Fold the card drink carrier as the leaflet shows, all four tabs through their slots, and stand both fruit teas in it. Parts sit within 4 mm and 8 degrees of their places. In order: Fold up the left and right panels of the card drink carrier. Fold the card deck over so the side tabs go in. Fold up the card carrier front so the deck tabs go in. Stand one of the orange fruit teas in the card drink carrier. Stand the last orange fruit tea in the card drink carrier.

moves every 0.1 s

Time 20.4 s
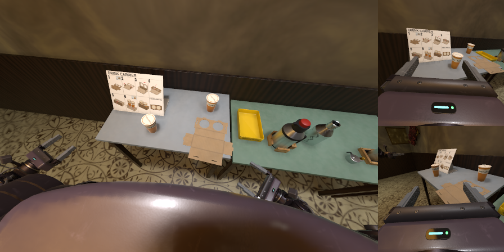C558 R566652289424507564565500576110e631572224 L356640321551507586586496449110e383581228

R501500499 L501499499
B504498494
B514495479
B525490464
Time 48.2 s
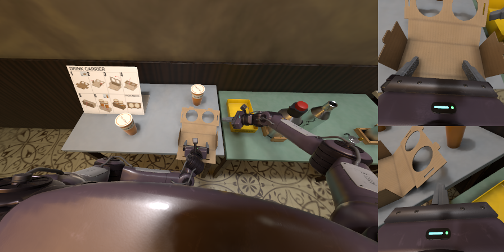C558 R556671377428557539547500588000e601586285 L513675337508562578600500490110e431616279

R496503502
hold
hold
hold
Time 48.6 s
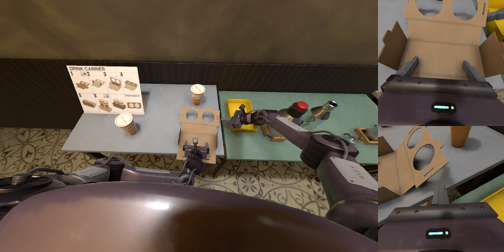C558 R555672377426557536544499590000e598586287 L513675337508562578599500490110e432616279

R488502502
R476503504
R472501504
R476496503
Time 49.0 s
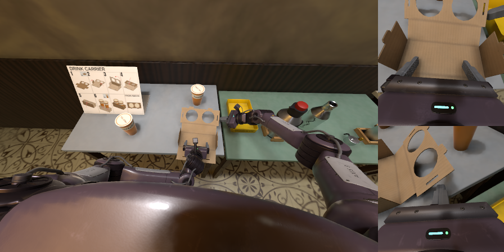C558 R547673379426557536544499590000e595587288 L513675337508562578599500490110e432616279

R484483499
R492469493
R496464485500498500500
R496466477500495500500
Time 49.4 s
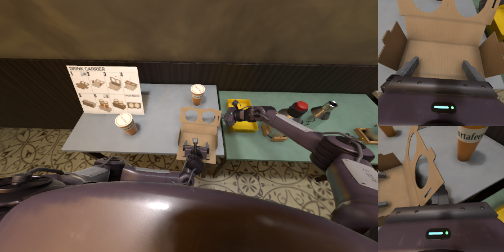C558 R542662375426557535543499590000e604583284 L513675337508562578599500490110e431616279

R495469471500494500500
R494472466499494500500
R493477460499493500500
R493483457500492500500
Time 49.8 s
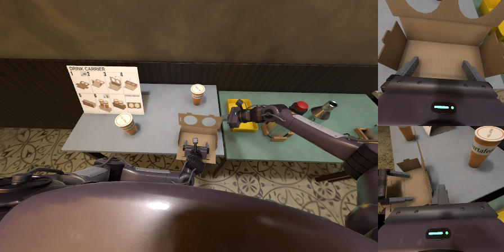C558 R541650363424558530536499593000e616576275 L513675337508562578599500490110e431616279

R494491457500493500500
R494499460500493500500
R494507464500494501500
R494513467499495501500
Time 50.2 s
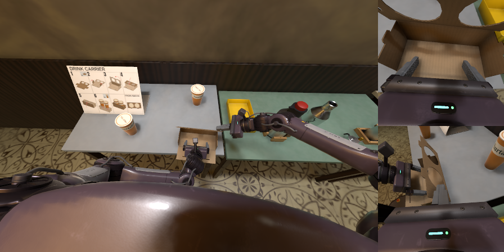C558 R539648343421558521525499597000e622574266 L513675337508562578599500490110e431616279

R495517472499496500500
R497518478499497500500
R498517485499498500500
R498515490
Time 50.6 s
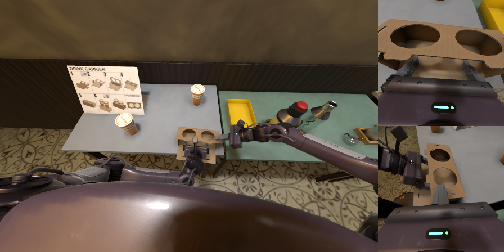C558 R538655334420557517521500598000e623576263 L513675337508562578599500490110e431616279

R498512494
R499510497
R499507500
R499505501
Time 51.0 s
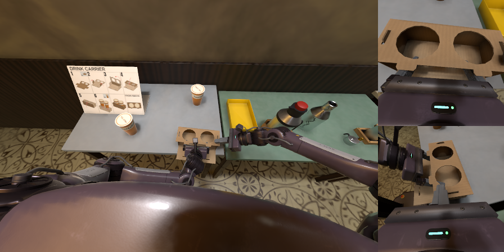C558 R537660332420557517520500598000e623577263 L513675337508562578599500490110e431616280

R500504500
hold
hold
R498496502500499499540 L495503492
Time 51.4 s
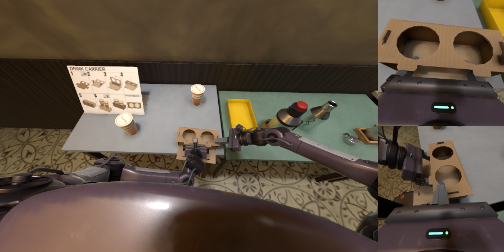C558 R538660332420557517520500598000e623578263 L513675337508562578599500490110e432616280

R496490505500498498540 L493495486497501501460
R491486511500498497540 L494491480498503500460
R488487515499497497540 L496489473500506500460
R486490521500496497540 L496492471501511500500
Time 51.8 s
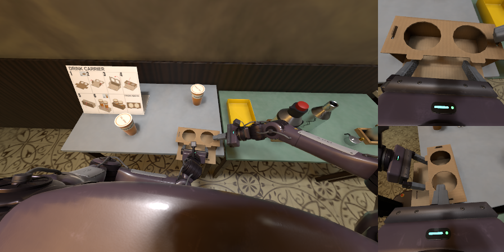C558 R534655335421560513517500599005e621576266 L511672328511564576599500485110e427615278

R487495525500496496540 L497494475502514499500
R486498526499497496500 L495497478502515499460
R487500524499497497500 L493498480502516499460
R489506518500498498500 L491498481502516499460
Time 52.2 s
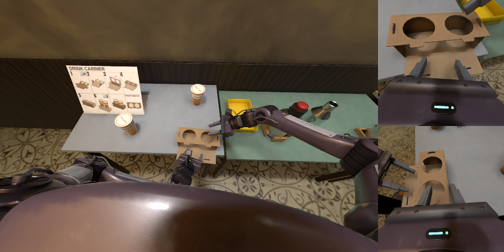C558 R529654346423564509512500599045e613576279 L510670319527562574594500466070e415610278

R491512512 L490498480502516499460
R494515506 L489498480502516499460
R497515501 L489499480501516499460
R498514499 L489502481501516499460
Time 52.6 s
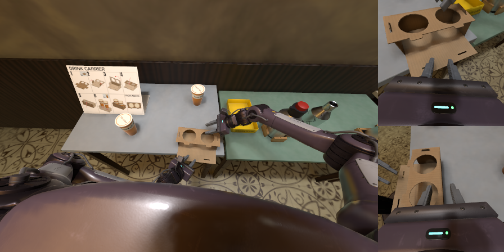C558 R526660351424564508511500599045e608579283 L505669309547559565581500441030e402601277

R499512499500500500466 L490505483502515499500
R499507499 L493510489501511499500
R500502499 L497513495501507499500
L499509498
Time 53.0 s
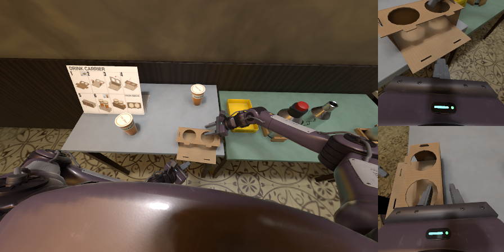C558 R526664351424564508511500599035e606581283 L502673305559557557570500428000e397596277

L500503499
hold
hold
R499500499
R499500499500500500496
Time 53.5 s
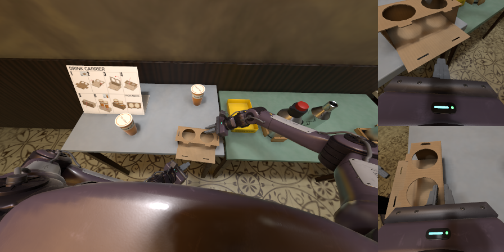C558 R526664351424565508511500599014e606581283 L502674305559557557569501428000e397596277

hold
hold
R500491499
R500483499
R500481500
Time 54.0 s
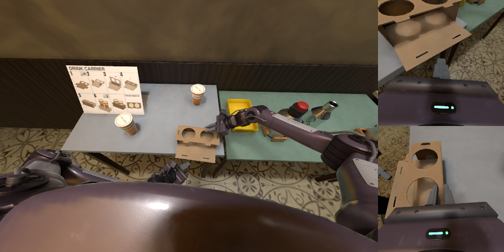C558 R526660351424565508511500599015e607579283 L502674305559557557569501428000e397596277

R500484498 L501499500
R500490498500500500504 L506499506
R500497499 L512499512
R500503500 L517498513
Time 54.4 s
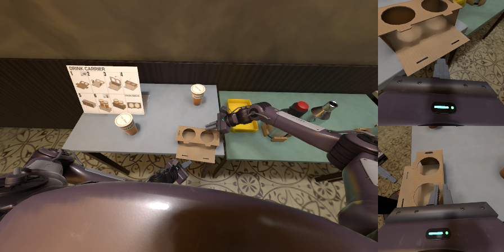C558 R526656351424565508511500599009e609577283 L505674308559557557569501428000e399597279

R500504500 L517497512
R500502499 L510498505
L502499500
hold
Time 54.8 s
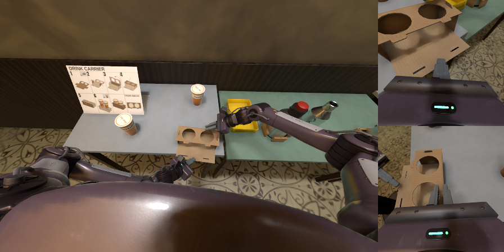C558 R526658351424565508511500599009e608578282 L509673311559557557569501428000e401598280

R499499498500500500504
hold
R500499501500501500531 L497500498
R500498503500502500500 L493499494
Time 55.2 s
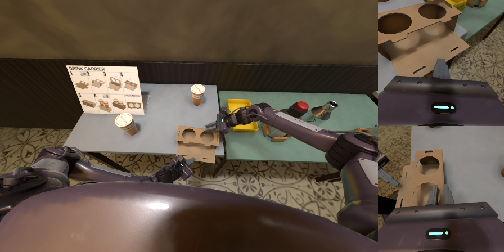C558 R526658351424565509511500599021e608578283 L509673311559557557569501428000e401598280

R500497503 L488499489
L485499487500501500500
R499500499 L486503489
R499503499 L489510493
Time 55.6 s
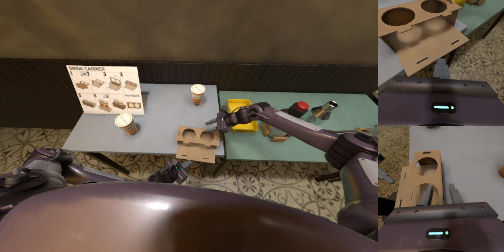C558 R526657352424565510513500599040e608578283 L503674306559557556569501427000e397596278

R500507499 L493514498
R500512499 L497514501500501500500
R500514499 L499512502
R500512498 L499510501
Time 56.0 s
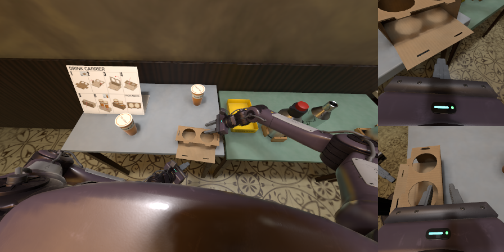C558 R526662352424564509512500599040e606580284 L501680306560557556568500427000e398597277

R500508499 L499507500
L500503500
hold
hold
R501499499500500500470
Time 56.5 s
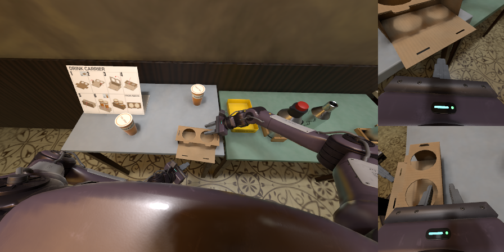C558 R526664352424565510512500599040e605581284 L501682307560557556568500427000e399598277

hold
hold
hold
hold
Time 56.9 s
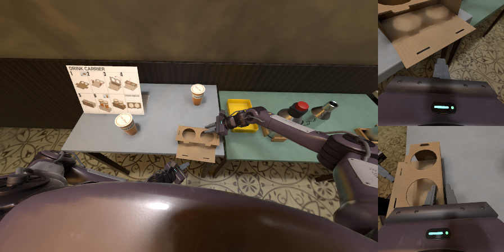C558 R526664352424565509512500599016e606581284 L501682307560557556568500427000e399598277

hold
hold
hold
R499499499500500500496
hold
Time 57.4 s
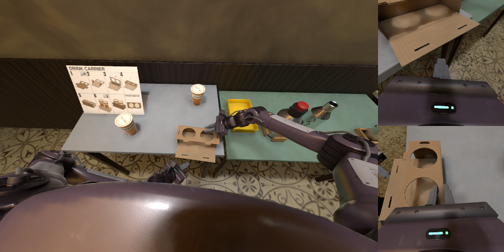C558 R526664352424565509512500599014e605581284 L501682307560557556568500427000e399598277

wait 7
R501500498
hold
hold
hold
L506494505
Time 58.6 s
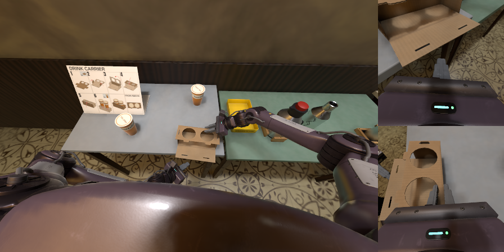C558 R526664352424565509512500599014e606581284 L501682307560557556568500427000e399598277

L512489511
R500500499 L517486513
L520485512
L520482511
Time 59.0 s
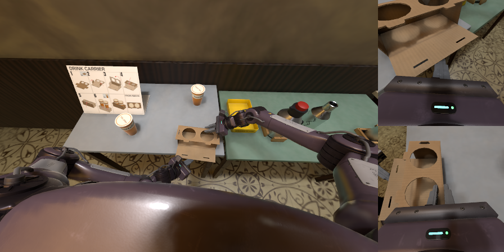C558 R526664352425565510513500599014e606581284 L508677312560558556568500427000e401598280

R498500497500500501500 L519480511
L519481512
L518484514
L516489515
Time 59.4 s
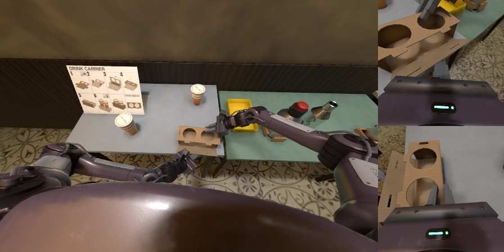C558 R527664353425566510512498599014e606580284 L515669317560558556568501427000e403598284

L514492517
L511496518e508497512
L507501517
L504503515
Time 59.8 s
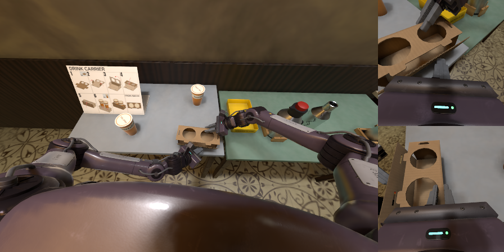C558 R526664352425565510513499599014e606581284 L519668323560558556568501427000e406597288

L502504511
L501504509
L500504509500500500500
L500504508
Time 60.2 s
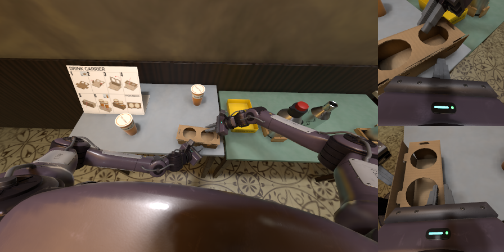C558 R527665353426566512514498599014e606581284 L520669327561557555567500426000e407597289

hold
hold
R496499494501499502500 L498501501
R496499494504499502500 L498499497
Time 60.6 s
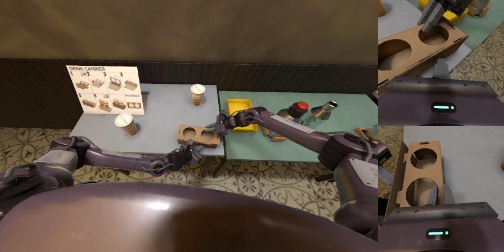C558 R527664353425565512514497599014e606581283 L520669327561557555567500426000e407597289

R497500495506499501500 L498499494
R498501496507499500500 L499499493
R498501497507499500500 L499499495
R499502498506500499500
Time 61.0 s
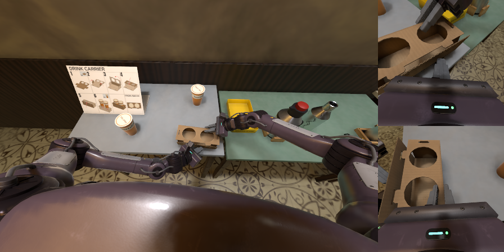C558 R526664352425564517513489599014e608581280 L519669324560558555568500426000e407598288

R499502498504500499500 L500498502
L501498505
L501497507
L501497506
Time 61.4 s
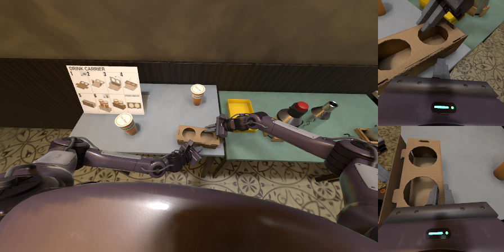C558 R526664353426564520513484598014e609582280 L520668326560558555568500426000e407597288

L501497508
L501498508
L500498507
hold
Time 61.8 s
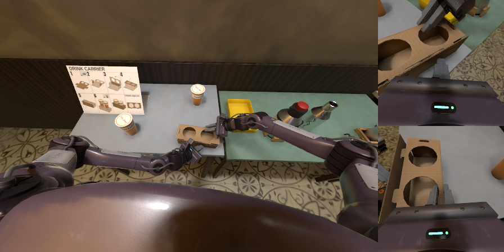C558 R527664354426564521514483598014e609582279 L520668327560558554567500426000e407597289

L500497505
hold
L500497503
L498497495
L495498486
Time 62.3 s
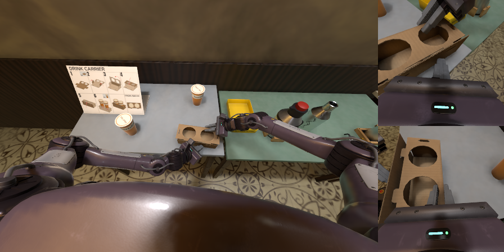C558 R526664353426564521513484598014e609582279 L520668326560558555567500426000e406597288

R498503494 L491500479
L488503476
L486507478
R500502497499500501540 L485510482
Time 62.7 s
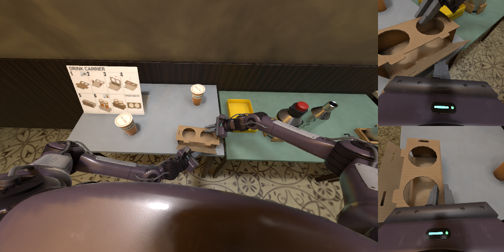C558 R526664353426564520512484598014e609582280 L515669317560558555568500426000e403597284

R500502497499500501540 L491507489
R500502497500500501540 L497502496
R499502498500500501540
R499499500500500501538
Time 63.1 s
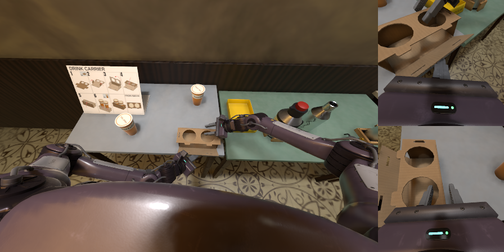C558 R526665352425564520512484598046e609582279 L513671315560557556568500427000e402598283

hold
hold
hold
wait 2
R500498499499500500500
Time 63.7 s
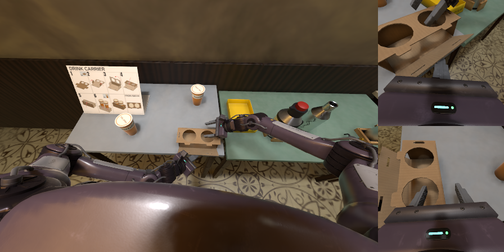C558 R526665352425563520513484598070e609582280 L513671315560558556568500426000e402598283

R499489498495500500500
R496479497491500501500
R489480494488500502500
R481487491485500502500
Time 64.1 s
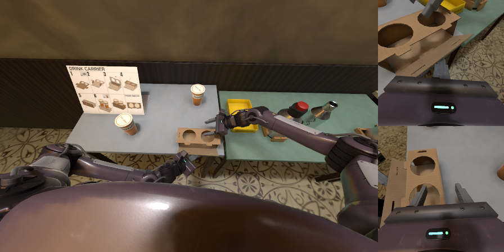C558 R524659351424564512513497599070e608579282 L513671315560558556568500426000e402598283

R477495492485500502500
R478502493487500502500
R485507494492500501500
R492509495496500500500
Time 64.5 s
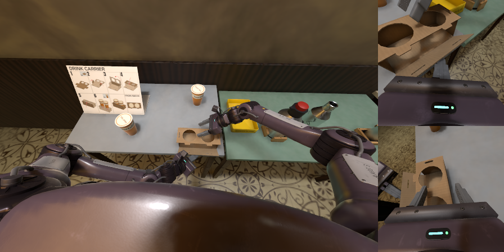C558 R515659348423564500513516598070e602581287 L513671315560558555568500426000e403598282

R496510494
R499509495
R500506496
hold
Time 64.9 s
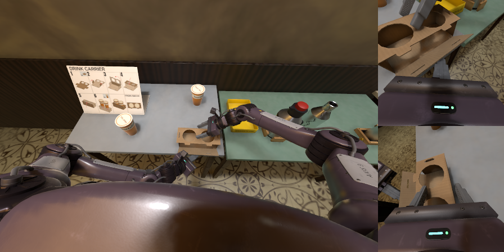C558 R514662347422563499513518598070e600582288 L513671315560557556568500426000e402598283

hold
L502496505
L504491511
L504491515
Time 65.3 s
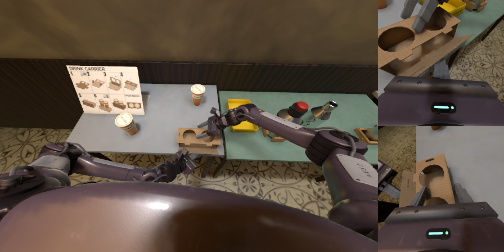C558 R514662347422563498513518597070e600582288 L514669317560558556568500426000e402597284

L503493517
L503496516
L503498516
L502499514
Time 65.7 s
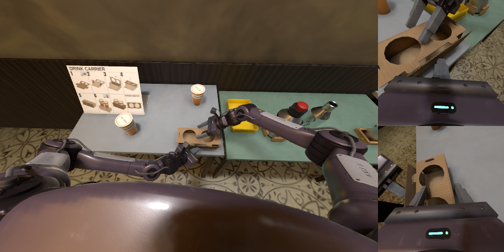C558 R514662347422563498513518597070e600582288 L515668324560558555568500426000e403595287

L502500512
L502500510
L501500510
L500500507
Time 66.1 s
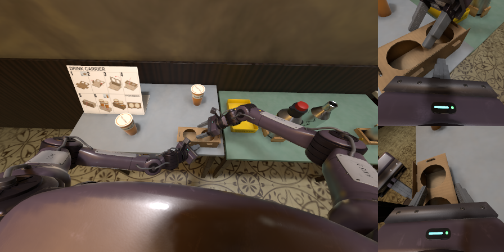C558 R514662348422563499513518598071e600582288 L516667328561558555567500426000e403595288

hold
hold
L495496495
R501502497 L491489486e491494497
